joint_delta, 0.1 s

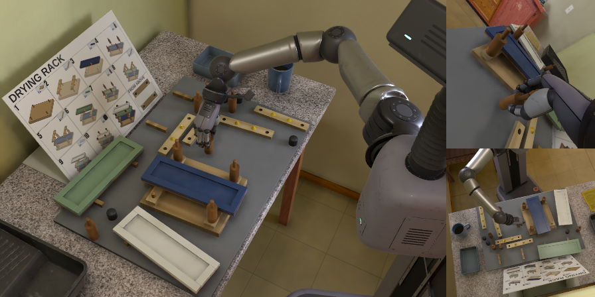R joints 100 73 63 86 -48 -57 -74, 480 -300 74, 0 0 -100, 37 93 0, 18, tips 12 22 104, 21 52 106, 5 54 105, -8 34 51. Torso joints 718. Base. Camera 345 574 1055, 7 -65 -75, -99 -12 1

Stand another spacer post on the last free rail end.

R559473512515485467573485t503519494i498489496m500493497r500500498 B500500500
